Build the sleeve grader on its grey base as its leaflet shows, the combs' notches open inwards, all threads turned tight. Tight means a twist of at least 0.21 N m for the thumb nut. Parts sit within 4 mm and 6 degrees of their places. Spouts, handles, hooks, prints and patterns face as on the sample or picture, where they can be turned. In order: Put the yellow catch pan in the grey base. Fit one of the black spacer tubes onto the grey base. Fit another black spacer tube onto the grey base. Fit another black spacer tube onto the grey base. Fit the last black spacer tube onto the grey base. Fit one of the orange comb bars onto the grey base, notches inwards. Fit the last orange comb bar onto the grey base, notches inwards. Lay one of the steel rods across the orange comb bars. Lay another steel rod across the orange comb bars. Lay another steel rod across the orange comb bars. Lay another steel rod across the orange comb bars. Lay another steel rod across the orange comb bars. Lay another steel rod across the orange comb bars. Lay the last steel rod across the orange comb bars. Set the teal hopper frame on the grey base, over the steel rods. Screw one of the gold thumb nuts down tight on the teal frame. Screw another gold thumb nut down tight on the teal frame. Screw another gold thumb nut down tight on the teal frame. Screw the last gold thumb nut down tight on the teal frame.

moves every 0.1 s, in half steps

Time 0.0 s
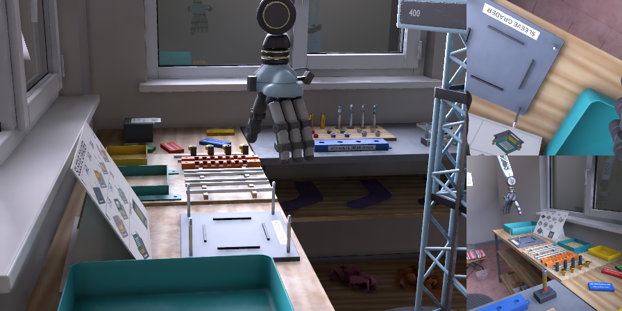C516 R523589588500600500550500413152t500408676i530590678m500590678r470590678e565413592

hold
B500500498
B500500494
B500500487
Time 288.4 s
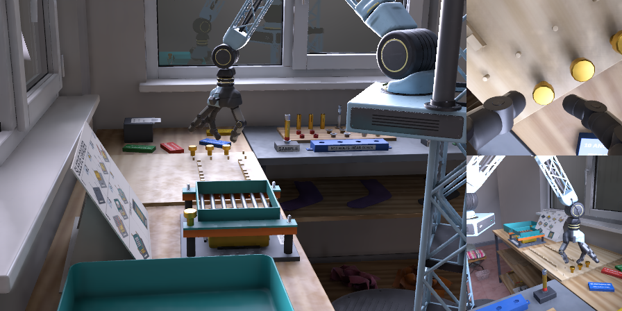C516 R493636790500600500414500551040t500468675i530625657m500531678r470625657e560474772

hold
hold
R500502500
R501510502
R502520504
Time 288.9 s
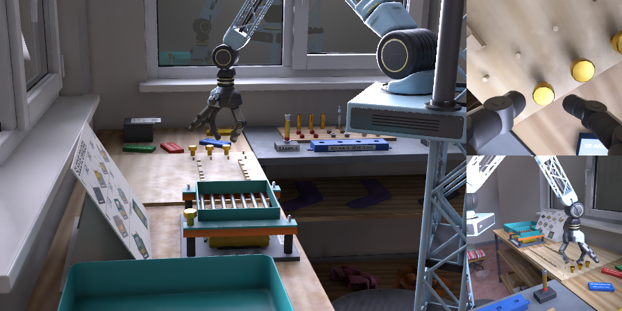C516 R493637790500600500414500551040t500468675i530625657m500531678r470625657e560475772

R503532507
R504540509500502500500
R505538507
R503530503
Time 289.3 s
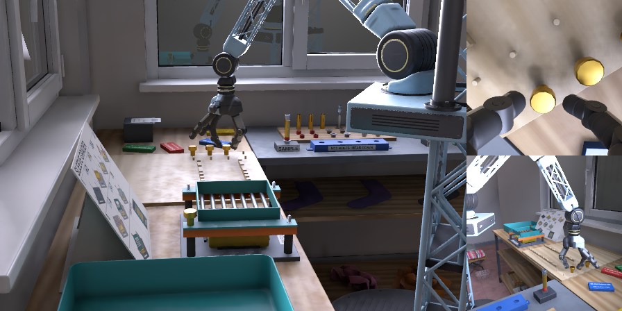C516 R493644792500600500414500552040t500468675i530625657m500531678r470625657e557479775

R500514500
R499506498
hold
R502500499
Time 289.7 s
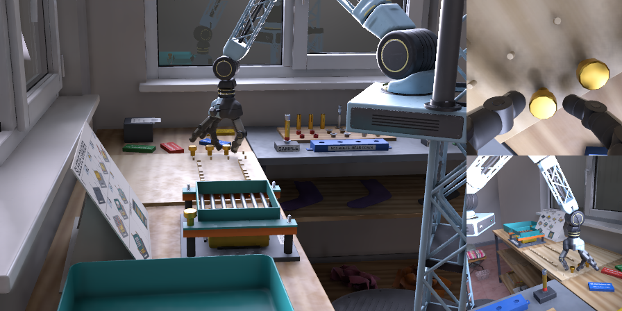C516 R493646792500600500414500552040t500468675i530625657m500531678r470625657e556481775

hold
Rt500502501m500497500
Rt500506501m500493500
Rt500509500m500490500
Rt500511500m500489500
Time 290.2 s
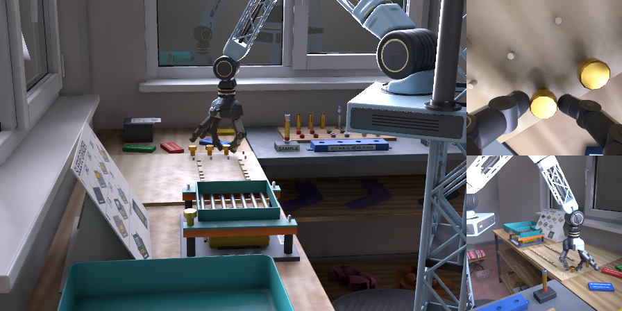C516 R494646792500600500414500552027t500473676i530625657m500524678r470625657e556481775

Rt500502499m500498499
Rt500505498i500497503m500492497r500498502
Rt500509496i500493506m500485493r500494505
Rt500512496i500493506m500481493r500491508
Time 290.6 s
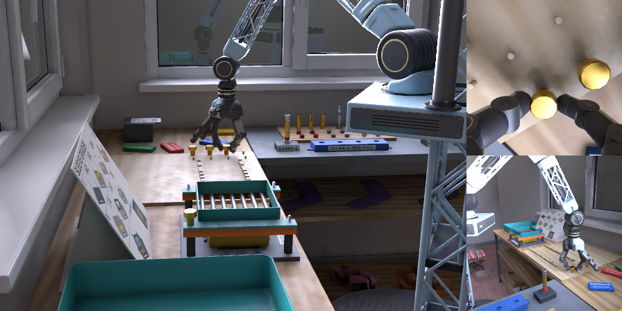C516 R494646792500600500414500552025t500475676i530621661m500522677r470621660e556481775

Ri500492506r500492507
Rt500512496i500492506r500492506
Ri500492506r500492506
Ri500492505r500494504
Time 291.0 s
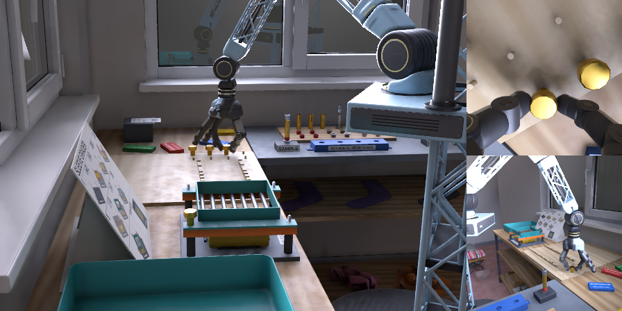C516 R494646792500600500414500552024t500475676i530611667m500522677r470609669e556481775

Ri500492505r500498501
Ri500492505
R500490500i500492505
R500474500i500492504
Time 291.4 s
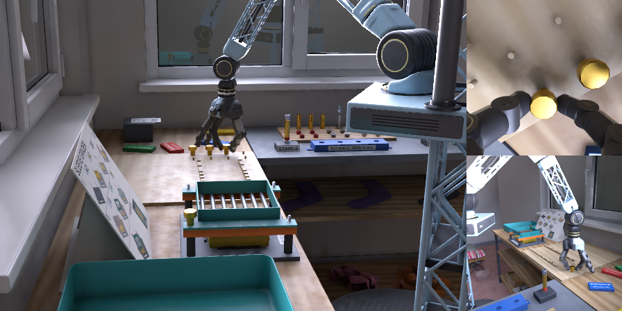C516 R493645792500600500414500552024t500475676i530602673m500522677r470603673e556480775

R500448500
R500422500
R500406496499498498500i500497501r500505497e546446481
R503408486499496498500
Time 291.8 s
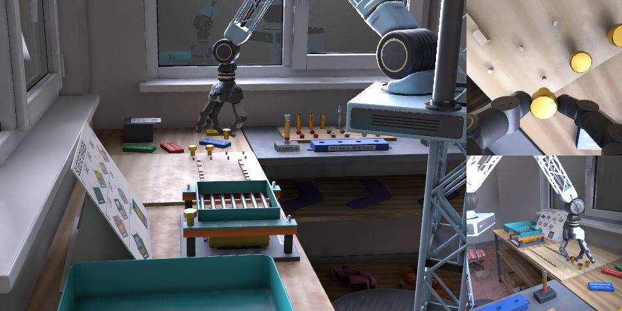C516 R494629791500600500414500551024t500475676i530596676m500522677r470605673e562472771

R508422460500488500500
R515438425500478500500
R520454395499468498500
R522468379499464498500
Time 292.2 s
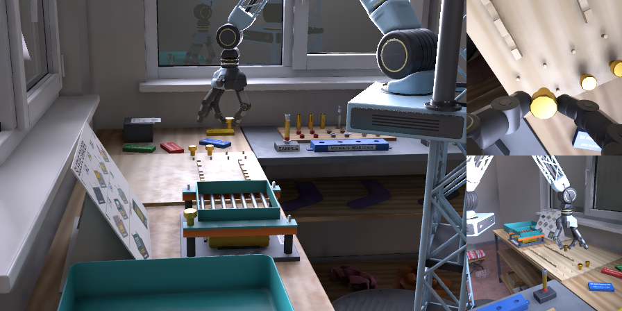C516 R497618775500600501407500536024t500475676i530595676m500522677r470608670e569460762

R522480374499462498500
R525488369497462499500e508470456
R526494367497460499500e502476458
R526498367498460501500e497478456
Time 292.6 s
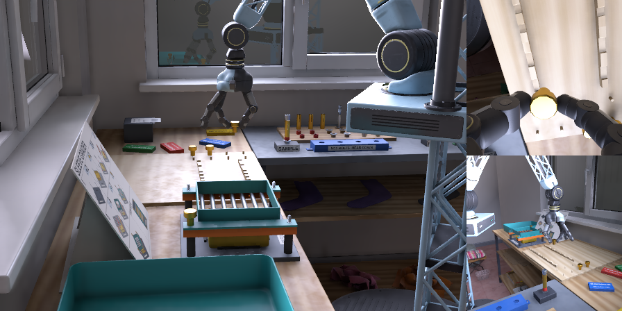C516 R501616752500600500401500513024t500475676i530595676m500522677r470608670e570454752

R527498364500460500500e491480452
R527498364499460498500e489484451
R528500366497460499500
R525500365497460499500
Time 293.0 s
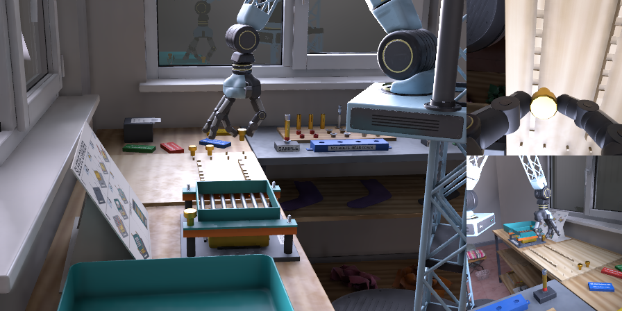C516 R507616721500600500402500481024t500475676i530595676m500522677r470608670e568450741

R525500365497460499500
R524498363500460500500
R525498365500460500500
R527498364498460501500e473500450
